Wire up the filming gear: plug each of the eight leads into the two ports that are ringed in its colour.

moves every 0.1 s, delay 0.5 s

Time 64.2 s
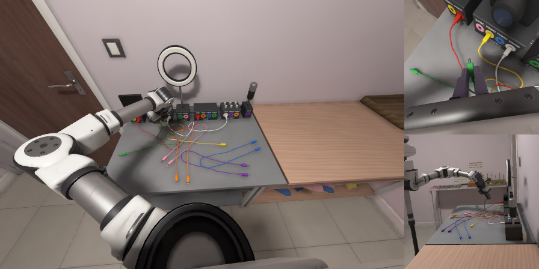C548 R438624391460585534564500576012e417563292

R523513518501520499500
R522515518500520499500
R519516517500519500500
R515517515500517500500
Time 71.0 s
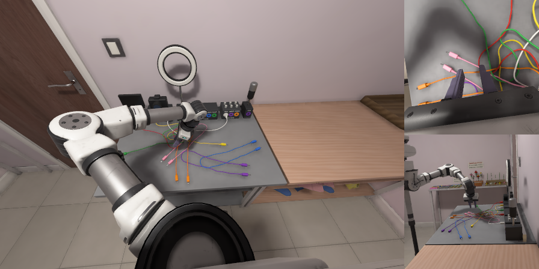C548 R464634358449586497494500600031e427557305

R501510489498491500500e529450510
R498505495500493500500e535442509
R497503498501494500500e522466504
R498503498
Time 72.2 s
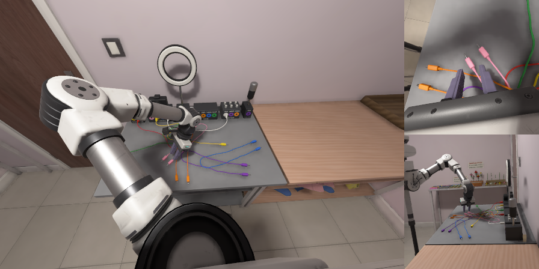C548 R462642344457587475450500587031e436539306

R495509496500497500500e514488505
R496509497500497500500e513492505
R495509498500497500500e510494505
R496509498500498500500e508497505
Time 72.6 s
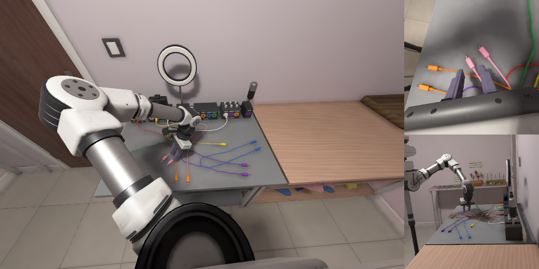C548 R462642344457587475450500586031e437537306

R497509499e505499504
R499506499e503501503
hold
hold
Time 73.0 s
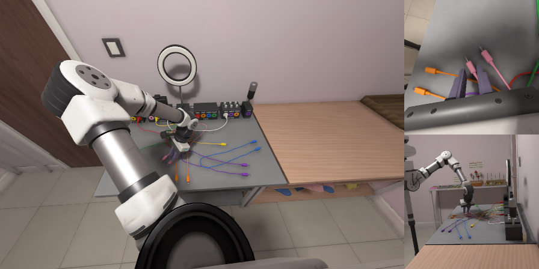C548 R459646342458586472445500584022e444532309

R500500500500500500478
hold
hold
hold
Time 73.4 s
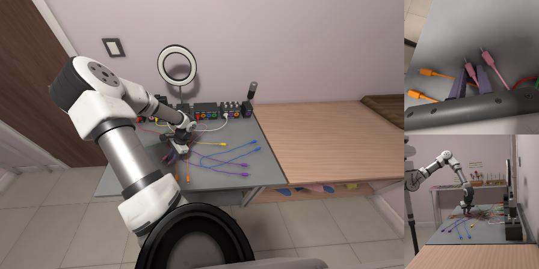C548 R458649342458586472444500583022e445532310

hold
hold
R501490501500502500500e494499494
R502481503500505500500e489498489
R503475506500511500500e488497486
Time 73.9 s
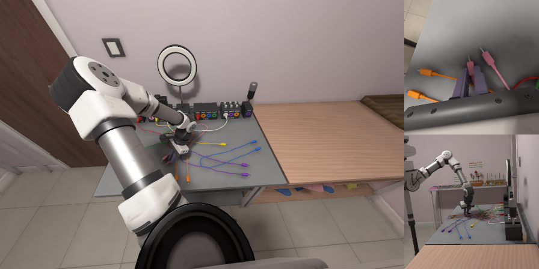C548 R458649342458586472444500583012e445532310

R504475509500516500500e488498487
R504476512500519500500e487502488
R504478515500520500500e485507490
R505480517500521500500e484512492
R506482520500521500500e484516495
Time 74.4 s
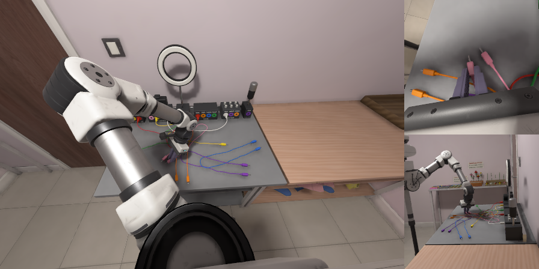C548 R459646342457586473447500585012e443532308

R505484522500520500500e484520497
R505486523500520500500e485523499
R505488524501520500500e486526500
R506490525501520501500e488526501
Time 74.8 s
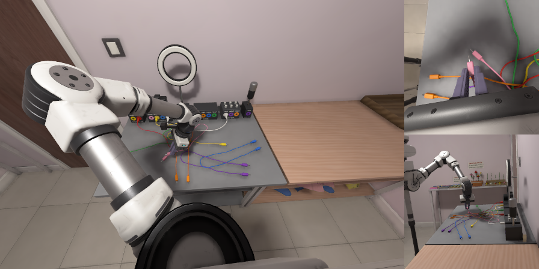C548 R460636347452587485470500595012e438532303

R505493526501520501500e494517502
R506494527500521500500e499505502
R506495528500521500500e499507503
R506497528500521500500e495515502
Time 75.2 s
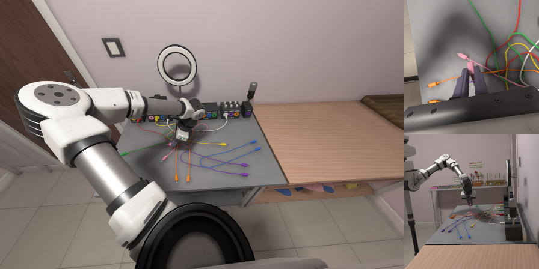C548 R463629355450587499499500600012e431540301

R505500527500520500500e495517502
R505500527501520500500
R506501527501521500500
R506503527500521500500
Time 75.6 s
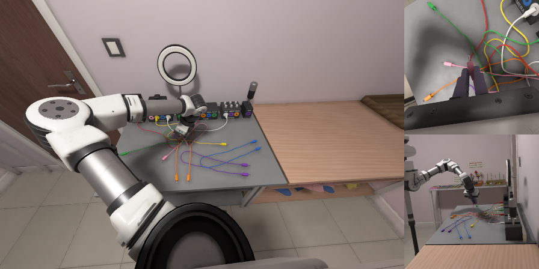C548 R465625366452586514527500596012e428547302

R505505527500521500500
R504505527501520500500
R504506526501520500500
R505507526500521500500
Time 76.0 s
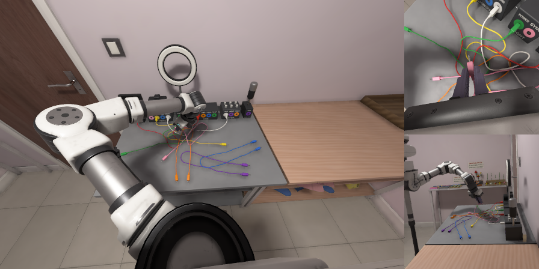C548 R468625377458587527554500584012e427552303

R505510526500521499500
R504512525500520499500
R503513524500520500500
R503514522500520500500
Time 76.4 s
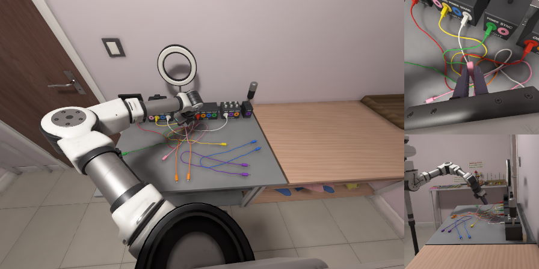C548 R470626388467586538576500565012e427554304

R503514520501519500500
R502514516501517500500
R501512512500513500500
R501511509500509500500
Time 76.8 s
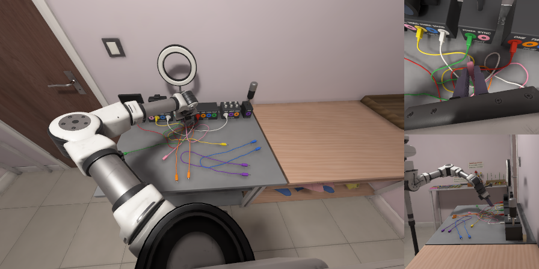C548 R472630399480587546592500540012e426559305

R501509507500505500500
R500508505
R500506503500501500500
hold
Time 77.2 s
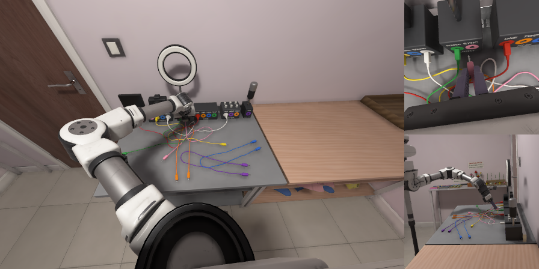C548 R473636407493586550599500515012e426565306

R500501501
hold
hold
hold
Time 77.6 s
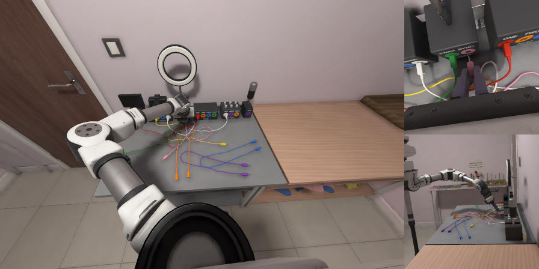C548 R474640410497587550600500506012e427568307

R500499502
R499500503
R499500505
R500500506
R500500509
R499501512
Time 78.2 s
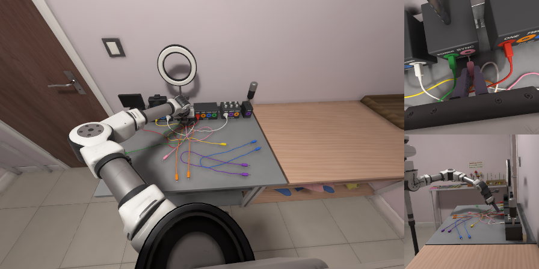C548 R474641411498586550600500505012e427569308

R499501514
R499501514
R499501513
hold
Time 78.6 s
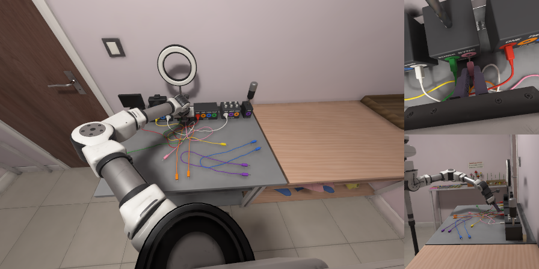C548 R474641413498587550600500505012e428569309

hold
R499500503
R499500499
R500500498
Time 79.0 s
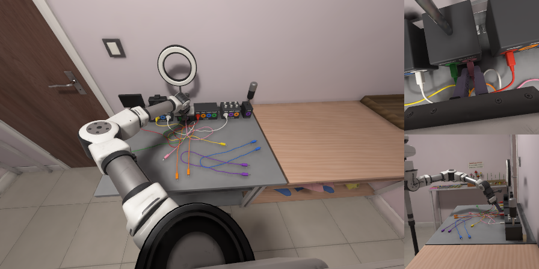C547 R474641416498587549600500505012e430570312

hold
R500499499
hold
R500499499500500500511
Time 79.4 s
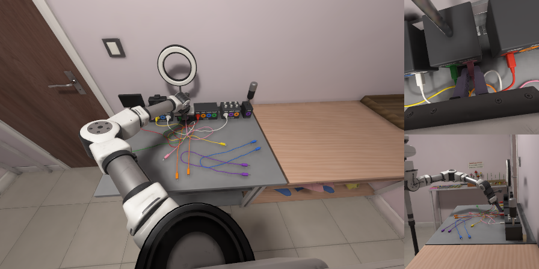C548 R474641416498587549600500505012e430570311

hold
hold
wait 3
R500499498
R500493492500501500500
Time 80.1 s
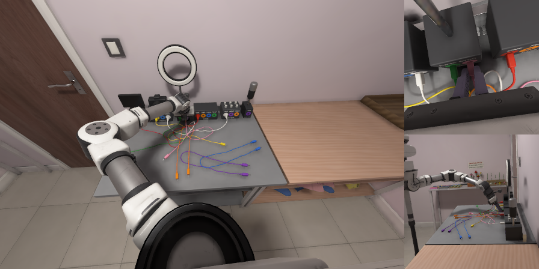C548 R474641416498586550600500505012e429570310

R500487485500503500500
R500486480500509500503
R500488478500516500500
R500491480500519500500
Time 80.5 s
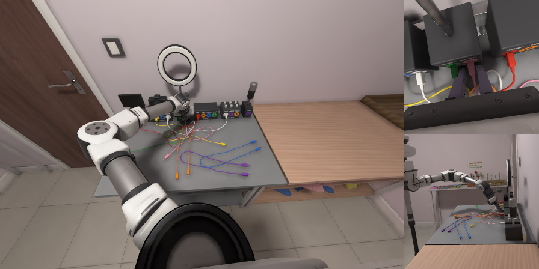C548 R473641416498586550600500505023e429570310

R500493481500520500500
R500495482500521499500
R500495481500521499500
R500495481500520500500
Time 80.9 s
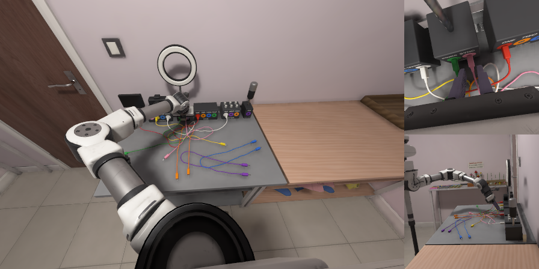C548 R474637411500586550600500500023e426567306

R500496481500520500500
R500497481500520500500
R499498481500521500500
R499498481500521500500
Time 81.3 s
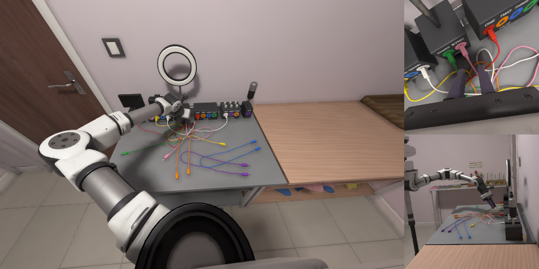C548 R473633402514586549596500472026e419567297

R499498481500520500500
R500499480500520500500
R499499480500521500500
R499500480500521499500
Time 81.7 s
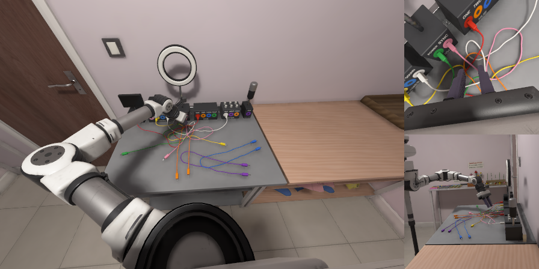C548 R473632395528586543584500446026e415570290

R499499481500520499500
R499500481499520500500
R500500480499521500500
R500500480500521500500
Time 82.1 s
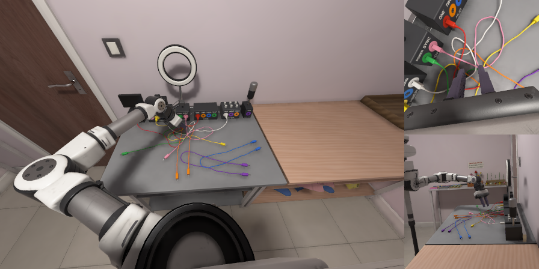C548 R473631387539586533565500424026e412574285

R499501480500520500500
R498501480500520500500
R499501480500520500500
R499501481500520500500
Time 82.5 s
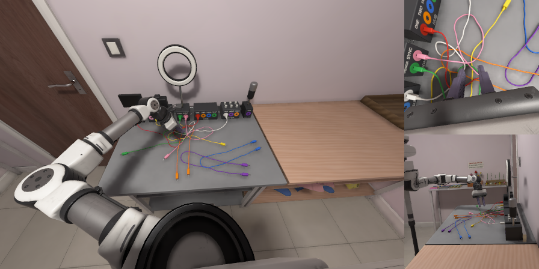C548 R472630379547586521541500409026e411579282

R499501481500520500500
R499502481499521500500
R499502480499521500500
R499502480499520500500
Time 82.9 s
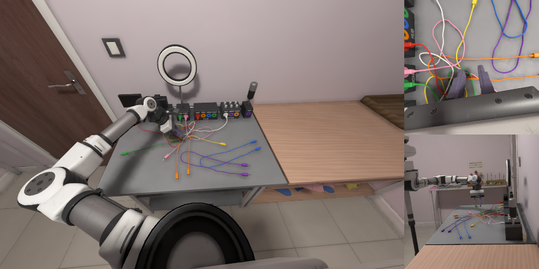C548 R472631370552585506513500401026e411581281

R498502480500520500500
R499503481500520500500
R499503481500521500500
R499503481500521500500
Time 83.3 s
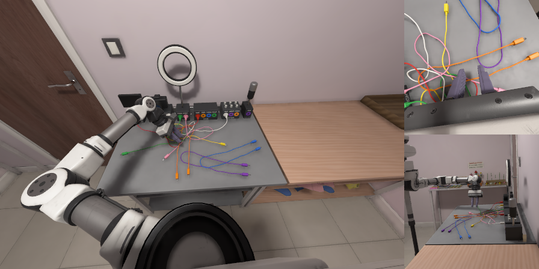C548 R471631362551585491484500401026e411582282

R498503480499520500500
R498504480499520500500
R498504481500520500500
R499504481500520500500e500494501
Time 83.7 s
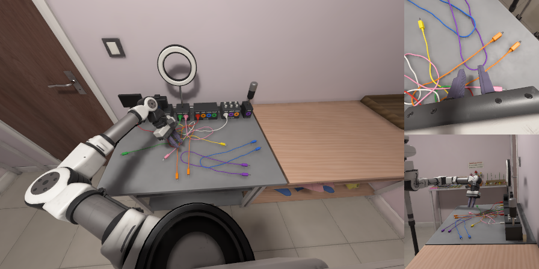C548 R470632354547585477456500410026e411583282

R499504481499520500500e500485502
R498505482499521500500e501478505
R498506482500521500500
R499507482500520500500
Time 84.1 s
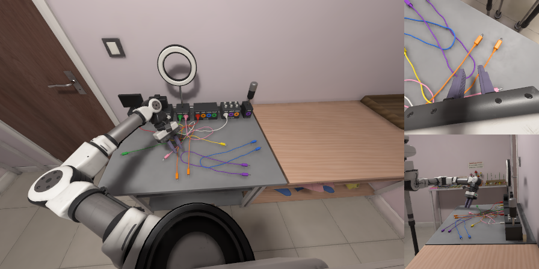C548 R470633346538585464432499427026e412583284

R499506482500520500500
R499507484499518500500
R499507487499516500500e503471506
R499506490500512500500e503469505
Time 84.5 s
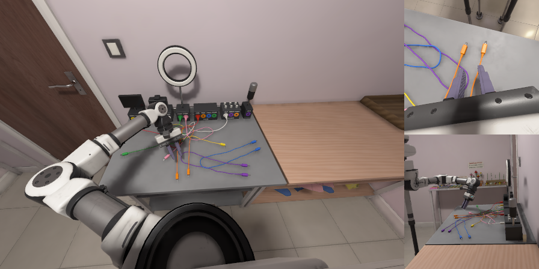C548 R469636338527585454414500449026e412579285

R499504493500509500500e502483503
hold
R500500500500502500500
R500500500
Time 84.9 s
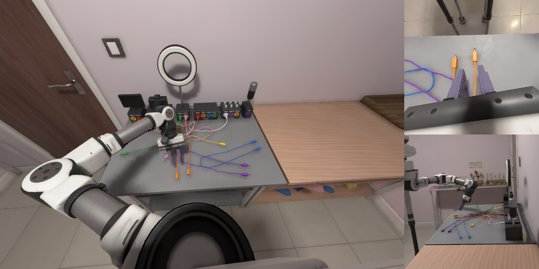C548 R468638331513585449403500475026e412578285

hold
hold
R500502499
R500504497500501500500
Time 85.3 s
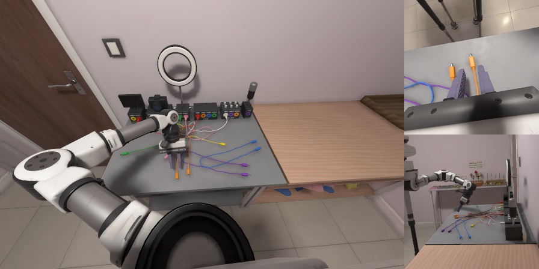C548 R468640328506584447401500488026e413570287

R500504497
R500503498500501500500
hold
hold
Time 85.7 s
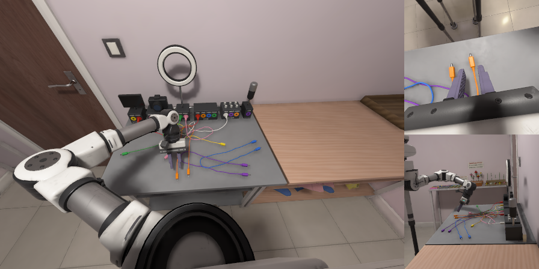C548 R468640328506585447401500489026e413570287

hold
R500505496
R501510492500499500500
R501515490
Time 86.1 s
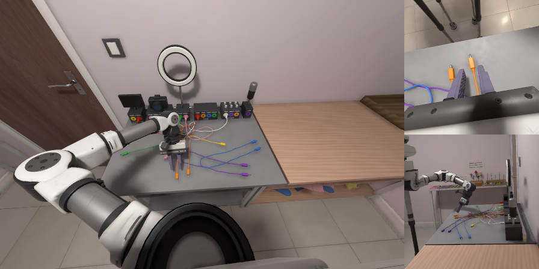C548 R468642327505585447401500490026e413571287

R501516492500498500500
R501515494
R501511496
hold
R500502500
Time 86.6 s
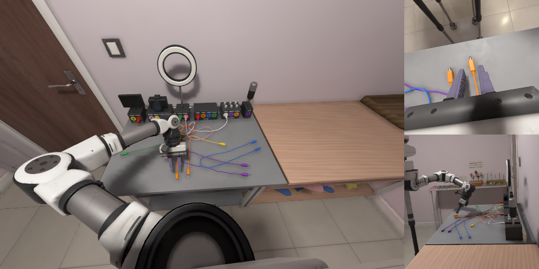C548 R468644325506585447401500489026e413572286

hold
R500500500500500500474
hold
hold
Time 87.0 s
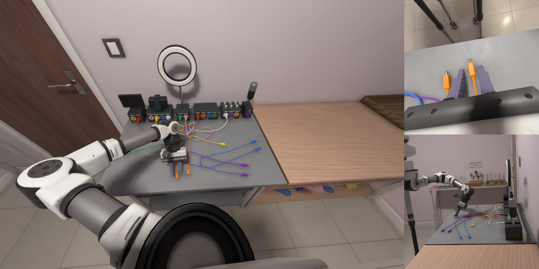C548 R468650323506584447401500488026e412575284

hold
hold
hold
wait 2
R500491501500498500500
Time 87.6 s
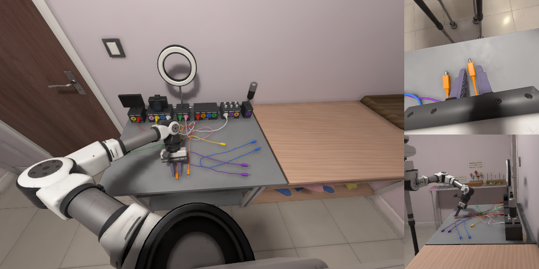C548 R468650323506585447401500488013e412575284

R500482503500495500500
R501476505500490500500
R502476507500484500500
R503477510500480500500
R504478512500480500500
R506479513500480500500
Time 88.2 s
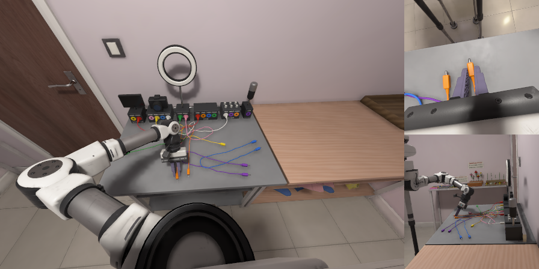C548 R468649323507584447401500487012e412575284

R506480515500480500500
R507482517500480499500
R507483518500480499500e501491499
R508485519500480500500
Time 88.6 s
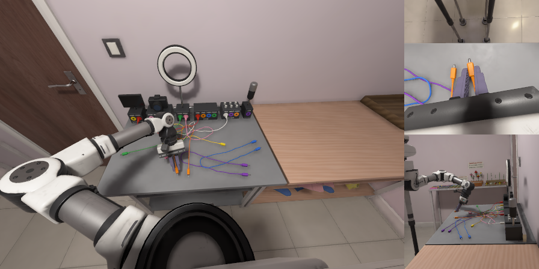C548 R469639326517585450405500468012e411571281

R508486520500480500500
R508488521500480500500
R508489522500479500500
R509491523500479500500
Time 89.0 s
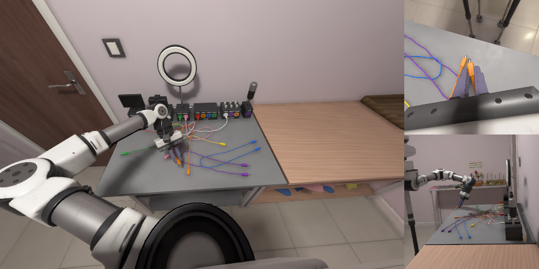C548 R472631332530585456418500442012e410568279

R510492523500480500500
R510493524501480500500
R509494524501480500500
R509495524500480500500e502492502
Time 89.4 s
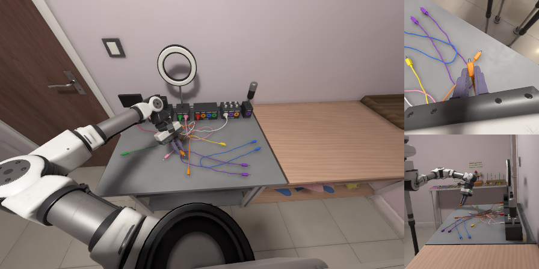C548 R475625341543585468441499419012e411564279

R509496524500480500500e503490503
R510497524500480500500e503490503
R510498524501480500500e503491503
R509499524501480500500e504491505
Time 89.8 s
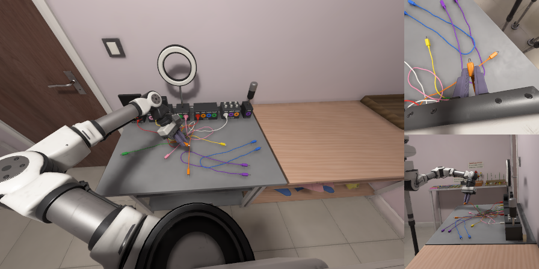C548 R479622349549585480463499407012e411562280

R509500524500480500500e505489506
R509500524500480500500
R509500524501480500500
R509502524501480500500
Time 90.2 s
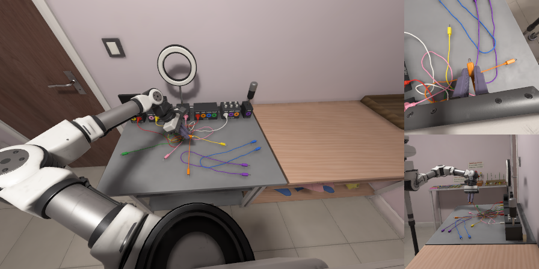C548 R484620360553585496495499400012e413558282

R509503524500480500500
R509503524500480500500
R508503524500479500500e510491513
R508504524501479500500e509495513
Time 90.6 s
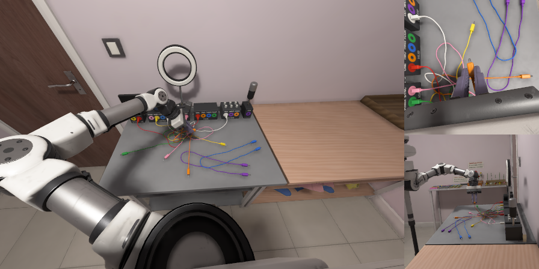C548 R488620370552585511523499403012e415553285

R509505524501480500500e509499515
R509506523500480500500e510500517
R508507523500480500500e510504518
R507508523500479500500e510507519
